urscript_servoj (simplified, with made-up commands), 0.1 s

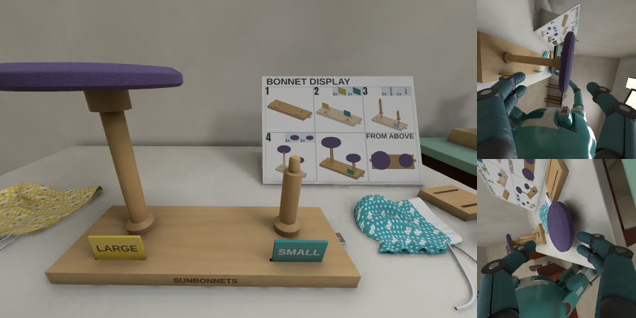R joints 59 89 -120 48 35 93 -142, 354 -575 90, 45 79 -42, -20 -37 -91, 64, tips 0 -41 146, 12 40 146, -12 40 146. L joints 20 101 -27 97 4 65 -108, 419 328 263, 24 -94 -24, 6 -23 97, 96, tips 0 57 145, 12 -56 147, -12 -56 147. Torso joints 461. Base. Head 0 23. Camera 200 0 263, 92 0 -40, 0 -100 0
right: servoj([1.0266, 1.5573, -2.1013, 0.8387, 0.6040, 1.6265, -2.4793])
right: rq_move(125)
right: set_thumb([0.000, -0.041, 0.146])
right: set_index([0.012, 0.040, 0.146])
right: set_middle([-0.012, 0.040, 0.146])
left: servoj([0.3478, 1.7682, -0.4639, 1.6902, 0.0657, 1.1332, -1.8837])
left: rq_move(61)
left: set_thumb([0.000, 0.057, 0.145])
left: set_index([0.012, -0.056, 0.147])
left: set_middle([-0.012, -0.056, 0.147])
set_torso([0.461])
set_base([0.000, 0.000, 0.0000])
set_head([0.0022, 0.4061])

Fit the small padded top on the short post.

right: servoj([0.9942, 1.5307, -2.0923, 0.8080, 0.6264, 1.6314, -2.4850])
right: rq_move(123)
right: set_thumb([0.000, -0.042, 0.146])
right: set_middle([-0.012, 0.041, 0.147])
left: servoj([0.3488, 1.7665, -0.4647, 1.6897, 0.0642, 1.1331, -1.8825])
left: set_index([0.012, -0.055, 0.147])
set_base([0.000, 0.000, 0.0001])
